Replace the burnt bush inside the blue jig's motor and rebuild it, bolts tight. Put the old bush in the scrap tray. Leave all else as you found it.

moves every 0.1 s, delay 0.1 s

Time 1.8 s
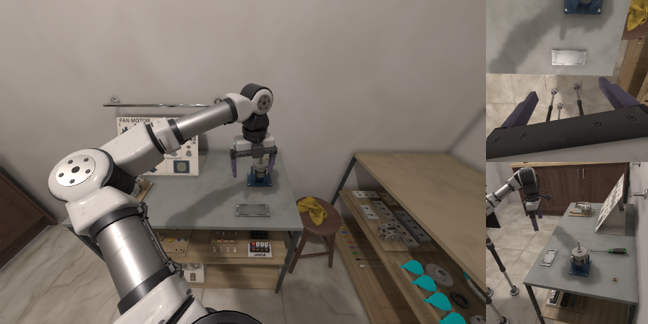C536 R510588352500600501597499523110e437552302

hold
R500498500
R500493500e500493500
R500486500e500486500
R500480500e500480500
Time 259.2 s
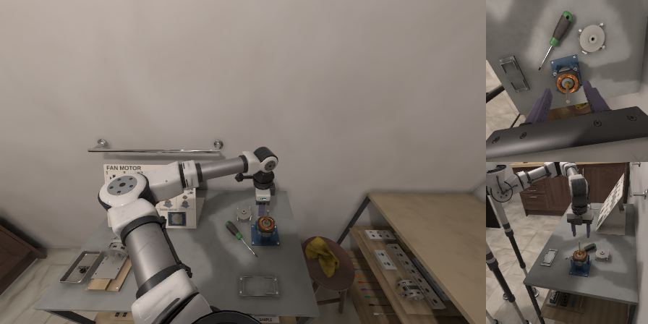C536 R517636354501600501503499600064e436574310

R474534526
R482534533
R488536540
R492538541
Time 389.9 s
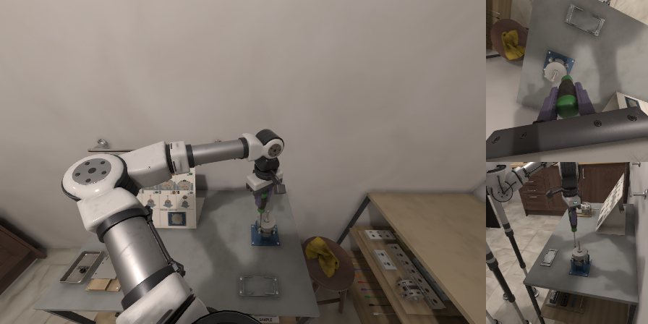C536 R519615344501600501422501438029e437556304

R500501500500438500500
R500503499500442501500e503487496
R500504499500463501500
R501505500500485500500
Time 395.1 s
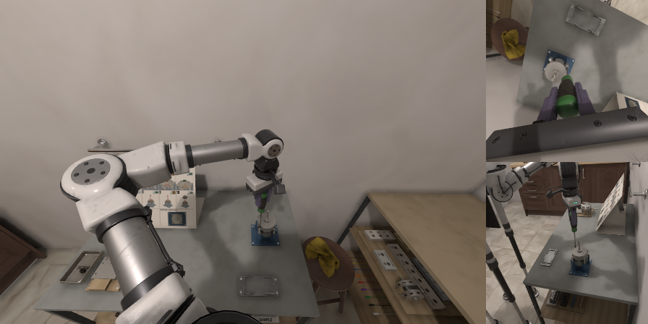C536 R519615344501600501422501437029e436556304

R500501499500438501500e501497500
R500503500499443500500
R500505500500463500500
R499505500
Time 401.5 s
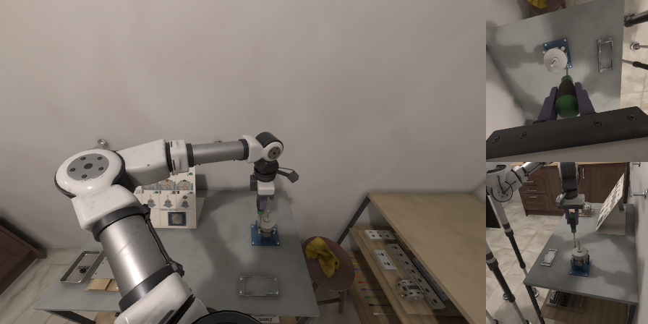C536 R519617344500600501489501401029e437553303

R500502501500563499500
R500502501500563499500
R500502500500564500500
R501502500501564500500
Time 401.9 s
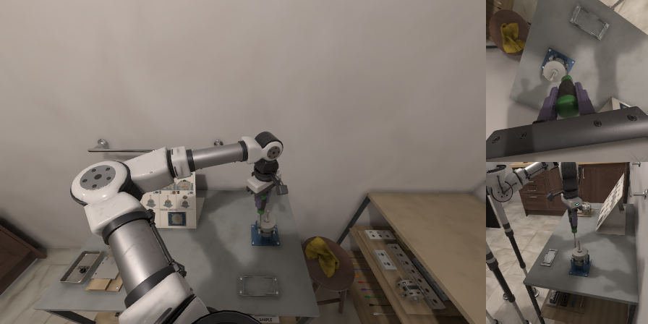C536 R519617344501600500416501446029e436561306

R501502500501563500500
R500502501500563500500e500521506
R500502501500563499500
R500502501500563499500
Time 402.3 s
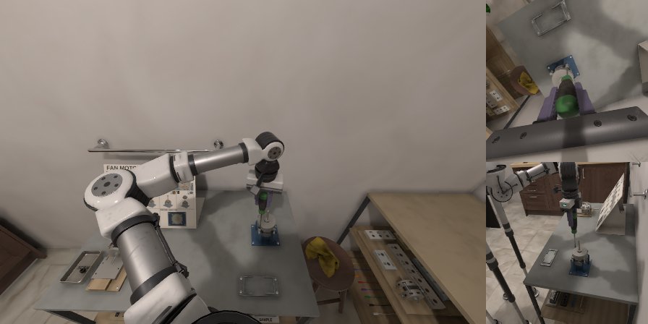C536 R519617344500600500406500533029e436568308

R501502500501563500500
R501502500501563500500e501502501
R500502500500563500500e499498499
R500502500500563499500
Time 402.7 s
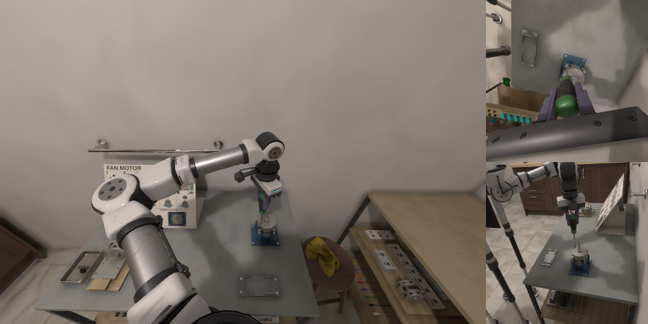C536 R519617344500600500456500590029e436573310

R500502500500563499500e499505500
R500502500500563500500e500495499
R500502500500564500500
R500502500501564500500
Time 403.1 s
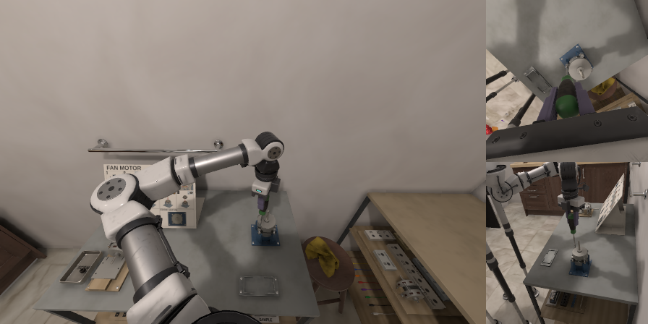C536 R519617344500600500553500585029e436572309

R500502500500563500500e499502500
R500502500500563500500e499494498
R500501500500559499500
R500497500500538500500
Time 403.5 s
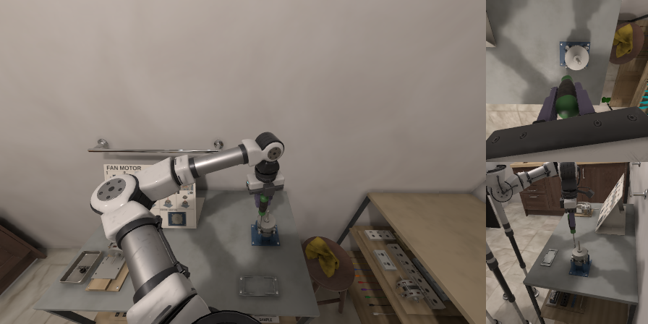C536 R519617344500600500599500512029e436572309

R500493501500511500500
R500494500500478500500
R500497500500453500500
R500500500500441500500
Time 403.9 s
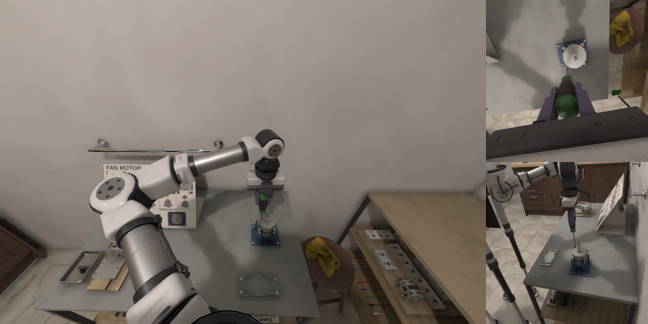C536 R519615344500600500599500512029e436572309

R500500500500438500500
R500500500500438500500
R500500500500438500500
R500500501500438500500e500490497
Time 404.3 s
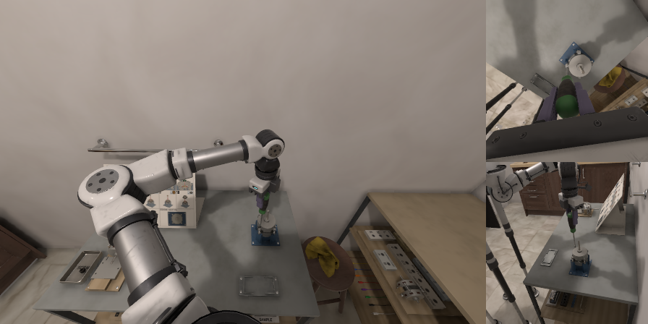C536 R519615344500600500562500578029e436564307

R500500500500438500500
R500500500500438500500
R500499500500438500500e503483495
R500499501500438500500
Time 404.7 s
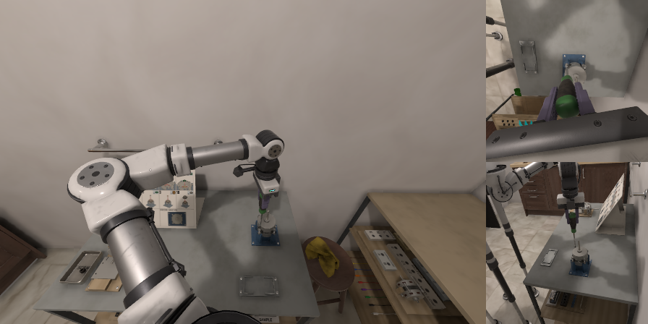C536 R519616344501600500466500594029e436559305

R500500501500438500500e500497499
R499500500500438500500e500498499
R499500500500438500500e500504501
R499500500500438501500e500499499
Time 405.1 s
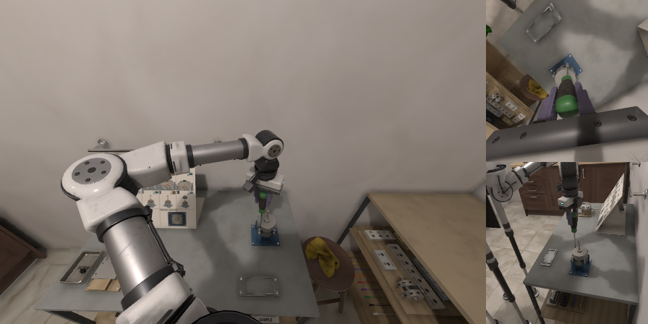C536 R519616344501600501405501532029e437556304

R500500500500438500500e501497499
R500500500500438500500e500498499
R499500499500438500500e500503501
R499500499500438501500e499504501
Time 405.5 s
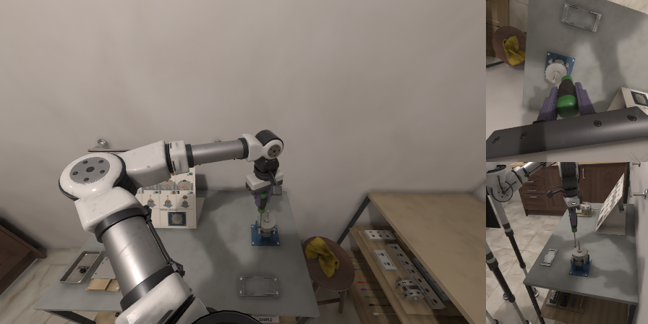C536 R519616344501600501416501446029e437555304

R500500500500438500500e500503501
R501501500500438500500
R500503500499442500500e502487496
R499504499499463500500
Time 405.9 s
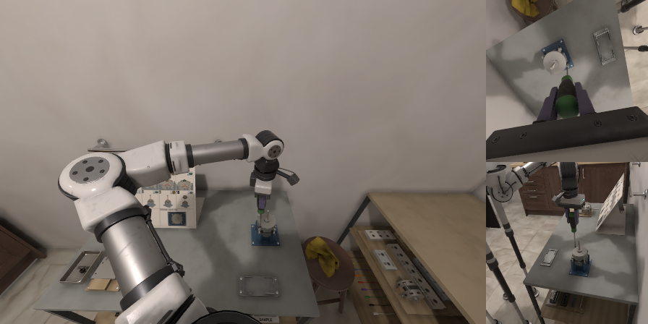C536 R519616344500600501489501401029e437555304

R500505499500486500500
R500503500
hold
hold
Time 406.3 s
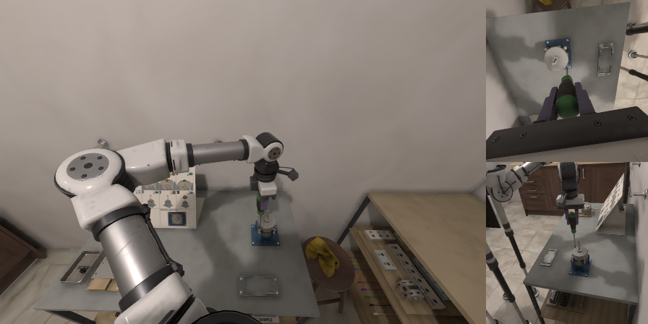C536 R519617344501600501511501401029e437552303

R500502500500525500500
R500502501500550500500
R500502501500562500500
R500502501500563499500
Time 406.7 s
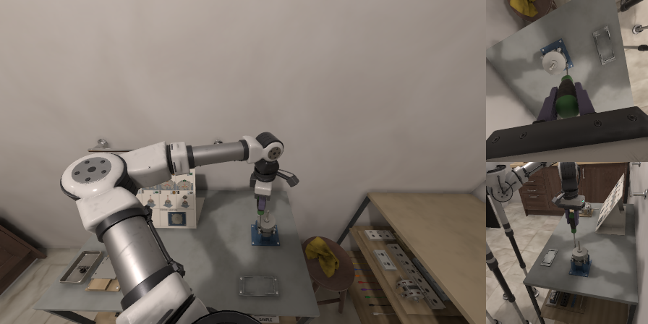C536 R519617344500600501467501405029e437555304

R500502501500563499500e497523506
R500502501500563500500
R501502500500563500500
R501502500501563499500
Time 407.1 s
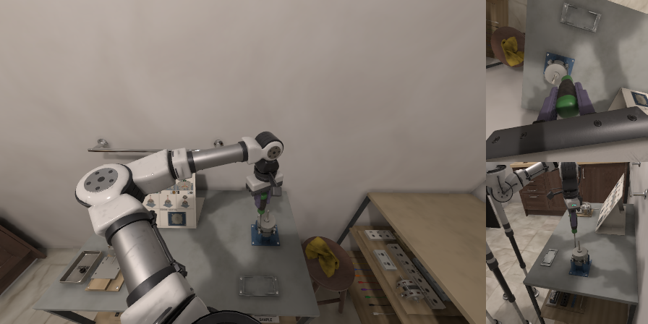C536 R519617344500600500406500466029e436563307

R500502500501564499500
R500502501500564499500
R501502501500563500500
R501502500500563500500
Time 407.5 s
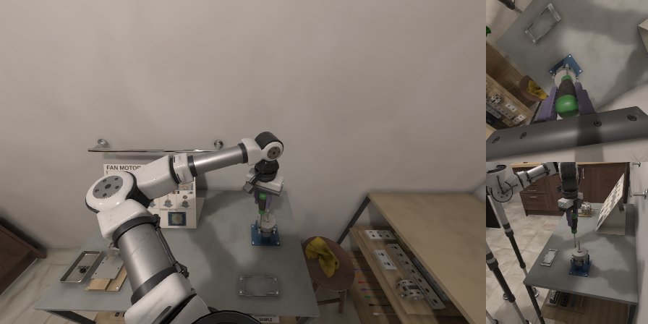C536 R519617344501600500415500553029e436570308

R501502500501563499500e500502500
R500502500500563499500
R500502500500563500500
R500502500500563500500e501506502
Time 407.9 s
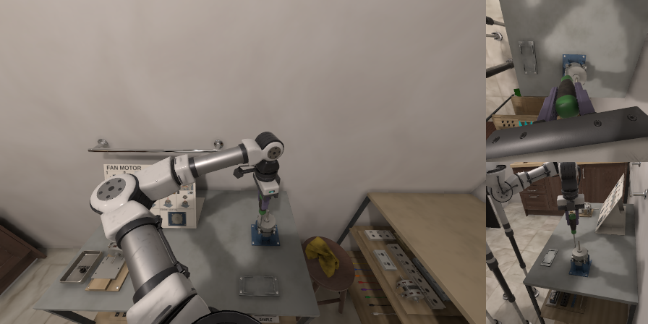C536 R519617344501600500488500599029e436572309

R500502500500563500500e498495498
R500502500500563499500
R500502500501563500500
R500502500500563500500e499497499
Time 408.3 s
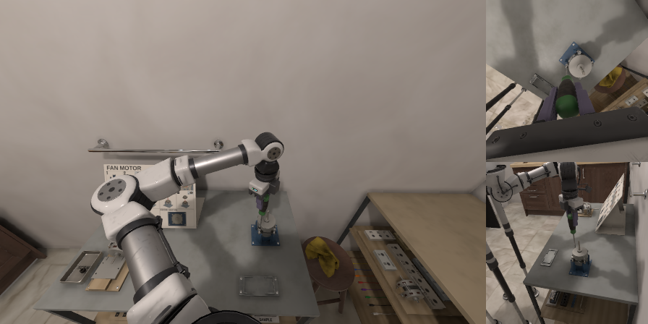C536 R519617344501600500570499571029e436573309

R500502500500563500500e499493498
R500501500500559500500
R500497500500538500500
R500493501500511500500
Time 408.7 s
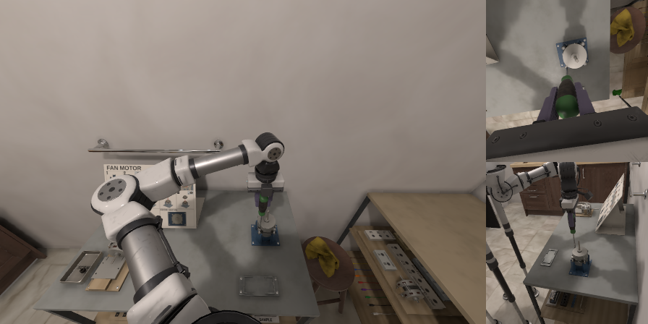C536 R519617344500600500600500494029e436573309

R500493500500478500500
R500497500500453500500
R500500500500441500500
R500500500500438500500
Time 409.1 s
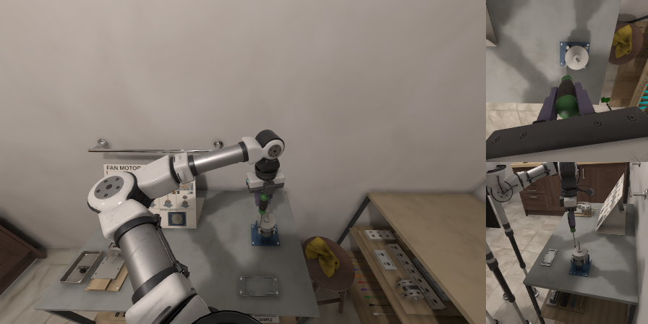C536 R519616344500600500594500534029e436570309

R500500500500438500500
R500500500500438500500
R500500501500438500500e501489497
R500500501500438500500e501493498
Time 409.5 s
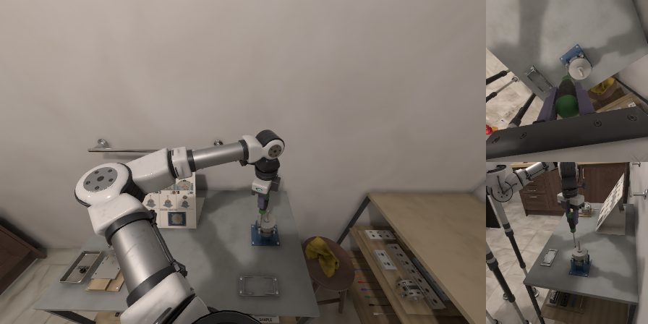C536 R519616344500600500532499595029e436563307

R500500500500438500500
R500500500500438500500
R500499500500438500500
R500500500500438500500e500495498
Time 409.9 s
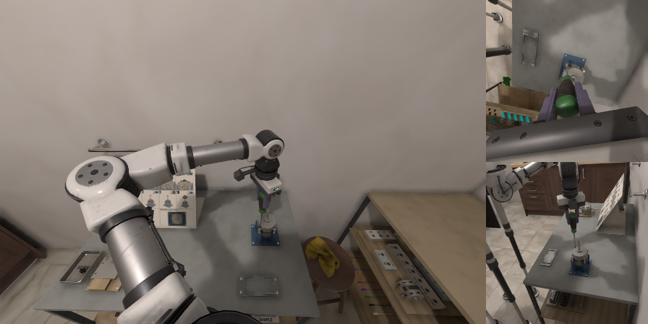C536 R519616344501600500446500584029e437558305

R499500501500438500500e501499500
R499500501500439500500e500502501
R499499500500438501500e500500500
R500500499500438501500e501497499
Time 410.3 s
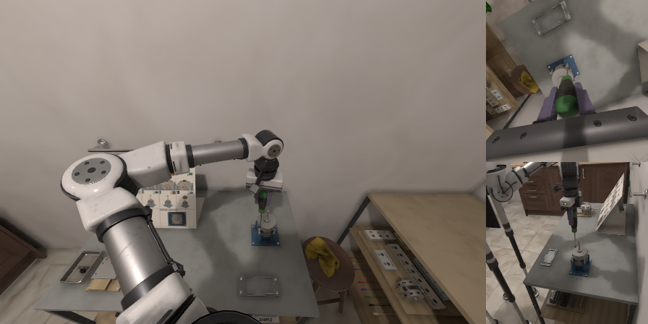C536 R519616344501600501401501511029e437556304

R500500500500438500500e500501500
R500500500500438500500e499504501
R499500499500438500500e500499499
R500500499500438500500e500501500
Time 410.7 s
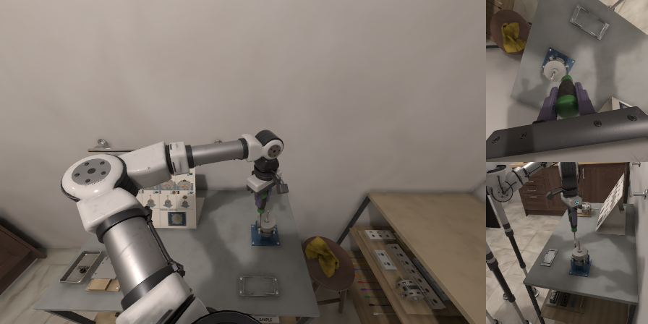C536 R519616344501600501430501429029e437556304

R500501500500438500500e500498499
R500503500499442500500
R499505500499463500500
R500505500500486500500
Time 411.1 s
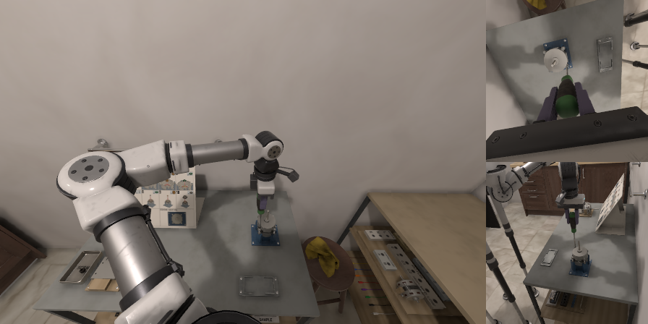C536 R519617344501600501506501400029e437554303

hold
R500502500
R500502500500500500500
hold
R500502500500504500500
R500502500500525500500
